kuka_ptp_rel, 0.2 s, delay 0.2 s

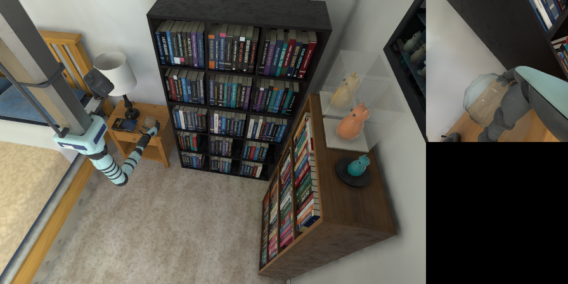R joints 3 -3 93 1 -9 82, 572 2 616, 81 54 -22, 56 -83 0, 96, tips 15 -18 120, 26 108 123, 5 107 125, -16 108 121, -40 103 102. Torso joints 21. Base. Camera -569 -743 2062, 58 11 -80, 18 -98 -1

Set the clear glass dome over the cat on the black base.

GRIP(89.1)
SET_thumb({thumb_x 0.2, thumb_y 3.6, thumb_z 0.5})
SET_middle({middle_x 0.0, middle_y -2.7, middle_z 0.0})
SET_ring({ring_x -0.1, ring_y -3.3, ring_z 0.2})
SET_little({little_x 0.8, little_y -3.4, little_z 2.0})
